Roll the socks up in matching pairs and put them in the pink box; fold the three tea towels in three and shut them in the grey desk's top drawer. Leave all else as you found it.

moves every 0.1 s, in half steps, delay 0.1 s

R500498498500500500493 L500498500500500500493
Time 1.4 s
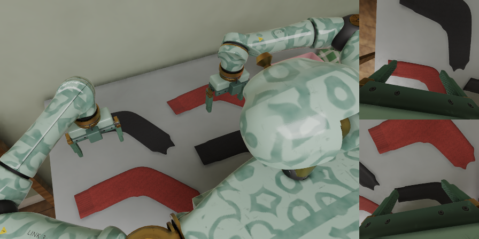C552 R537657392500600500590500543110e609593394 L443657351500600500591500542110e415616285

R487502494500508500500 L491502509
R466508486500522500490 L477508523500502500493
R449514480500530500500 L466514532500504500500
R445514477500532500493 L462514535500504500492
R447512476500532500500 L462514535
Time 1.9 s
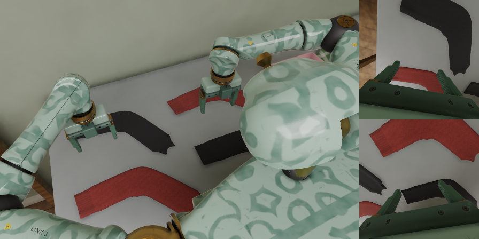C552 R529659389500600500596500528088e603594395 L438659356500600500591500541088e416618288

R447512476502534502493 L462512537500502502493
R447512476502534502500 L462512537500504502500
R447514476500532502493 L462514537500504500493
R447512476500532500500 L462514537502504500500
R447514476500532500493 L462512537502504502493
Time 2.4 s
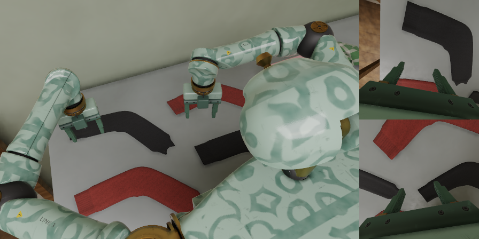C552 R515663383500600500600500499074e588598394 L428663366501600499592500538074e419620295

R445512477500532502500 L462512537
R447512476500532502493 L462512537500502502493
R447512478500534502500 L463512539500504500500
R447514478500534500496 L462512537502504500497
R451522480500530500500 L466520534502502502500
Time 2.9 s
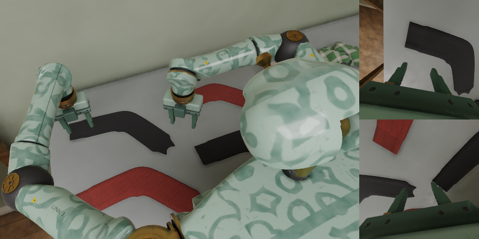C552 R499667376501600499594499466056e570603390 L417667377501600499594499535057e425623306

R455532481502528502497 L469534530502502502496
R460542483502526502500 L473542528
R460546483500524502497 L473546528500502502497
R462546483500524502500 L473546528
R462546483500526502500 L473544530
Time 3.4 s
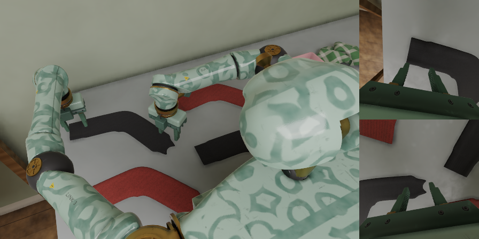C552 R488678372500600500583499445050e559611385 L409678385501600499594500534050e433625317

R470532488502520502500 L480532521
R487514494 L491514509502502502500
L496500502
hold
hold
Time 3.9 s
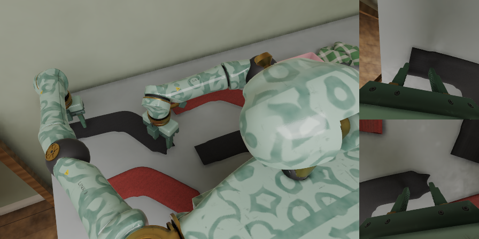C552 R485682370500600500578500438050e555614382 L407682387500600500594500533050e438624322

hold
R485512510 L502512500
R472522522 L502522502
R478518517 L502520502
R493506507500500500500
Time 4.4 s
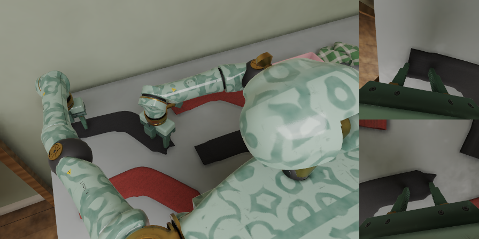C552 R481685373500600500578500438050e553616380 L407685388500600500594500533050e439625323

hold
hold
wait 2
R500500498
R500502498 L502502498
R500504500 L500504498
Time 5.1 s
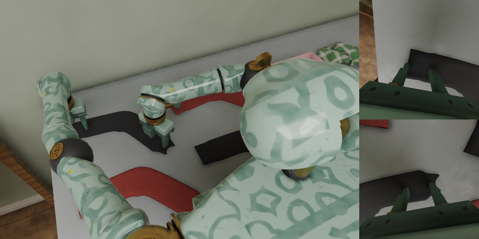C552 R481685373500600500578500438050e552617379 L407685388500600500594500533050e439625323

R502504500 L500506500
R502504500
L502502500
hold
hold
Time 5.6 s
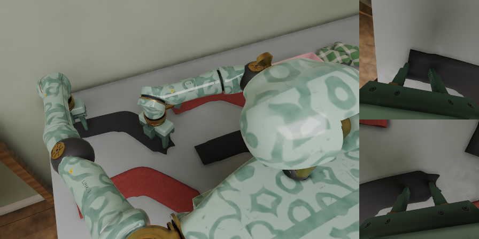C552 R481686374500600500578500438050e552617379 L407686388500600500594500533050e440625324

R500500500500500500494 L502502500500500500495
R498502500 L504504500
R496502502500500500495 L506504501500500500490
R496504502 L506504501
R494504503500500500494 L506506501500500500494
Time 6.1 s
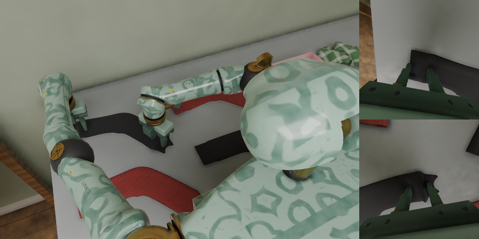C552 R480686374500600500578500438039e552617379 L407686388500600500594500533040e440626323

R494504503 L506506501
R495504505500500500495 L506506501500500498494
R497504504 L508506501
R497504504500500500494 L508504501500500500494
R495504505 L508506501
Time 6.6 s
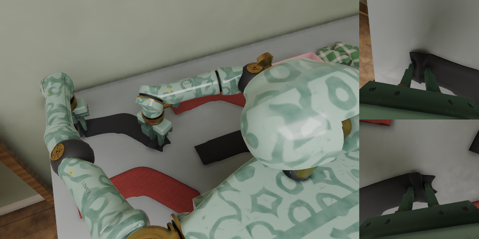C552 R479686375500600500578500438022e551618378 L409686388500600500594500533022e440626323

R495504505500500500495 L506506501500500500495
R495506505 L506504503500500498500
R495504505500500500494 L506504503500500498494
R495504505 L508506503
R497506504500500500497 L506506501500500500497
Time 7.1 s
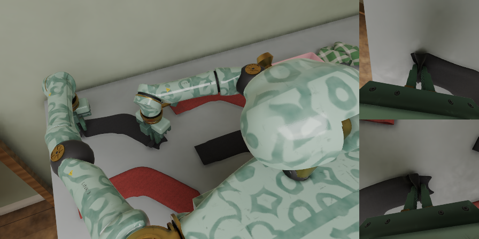C552 R478686376500600500578500438011e549618377 L410686389500600500594500533012e439626323

R497506504 L506504501
R495504505500500500495 L506504501500500500495
R495504505 L506506501
R495506505 L506506501
hold
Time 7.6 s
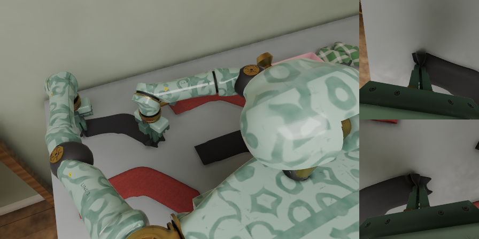C552 R477686376500600500578500438004e548618376 L411686389499600500594501533004e439627322

R498504502
hold
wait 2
R502486502 L504486501
R506466503 L508466503
R508452503 L508452503
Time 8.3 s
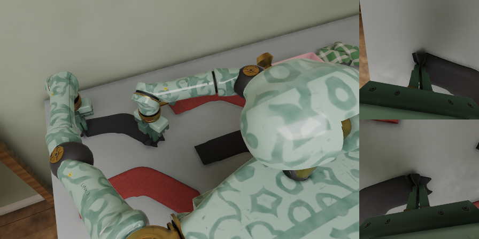C552 R476685377500600500578500438004e549616377 L412685390499600500594501533004e438626322

R510450501 L510448501
R508450501 L508450501
R508450503 L508452503
R518452502 L518452502
R528452501 L530450498
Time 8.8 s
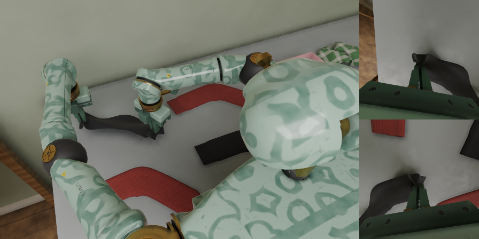C552 R478673378499600500578500438004e551609379 L414673390499600500594500533004e437623321

R534452498 L534450498
R534450498 L534450500
R534450498 L534452500
R534452498 L534452498
R534452498 L534452498
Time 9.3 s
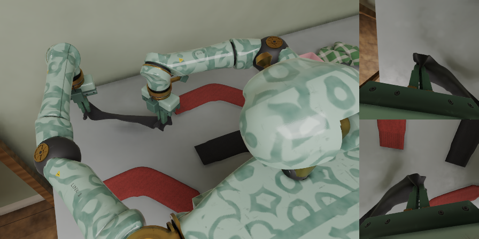C552 R487659378499600500578501438004e561599385 L423659390499600500594501533004e434618320

R536454500 L536454500
R545468506500498498500 L545468504500498498500
R556486511500496498500 L555484507500496498500
R562494514 L560494509500496498500
R562496514500496500500e561502523 L560494509500496498500
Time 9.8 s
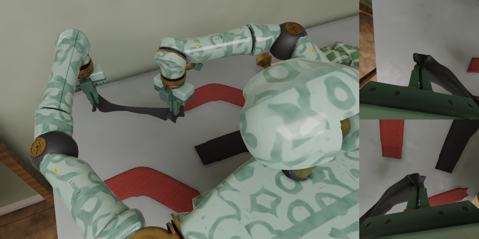C552 R497652379500600500579500439004e570594388 L433652391500600500594500534004e435615321

R562494514500496498500e559502519 L560494509500496498500
R562496514500496498500 L562494508500496500500
R562494514500496498500 L562494508500496500500
R564494514500494500500 L560494509500494498500
R562494514 L560494509
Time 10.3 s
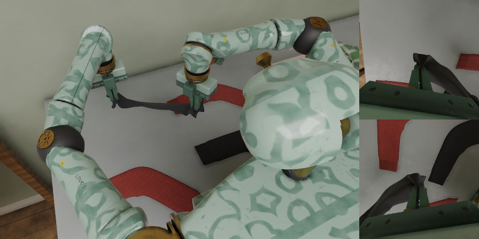C552 R513651383500600500581500442004e586594393 L448651393500600500593500538004e438613324

R558494515500496498500 L556494509500496500500
R537496509 L537496505
L514498500
hold
hold
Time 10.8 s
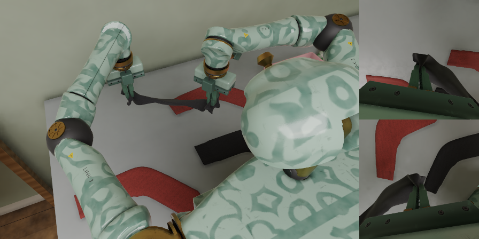C552 R525650386501600500583500444004e597593394 L459650395500600500592500540004e442612327

hold
hold
R502498498
L500498498
L502496498
hold
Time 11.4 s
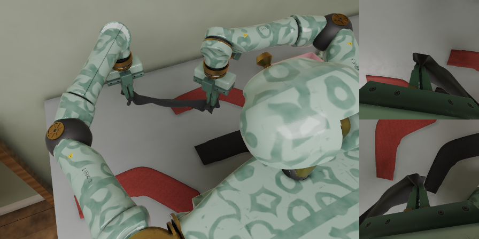C552 R525650386501600500583500444004e597593394 L459649395500600500592500540004e442612327

hold
L500500500
B499499500
B494495500
B486489500
B478482500
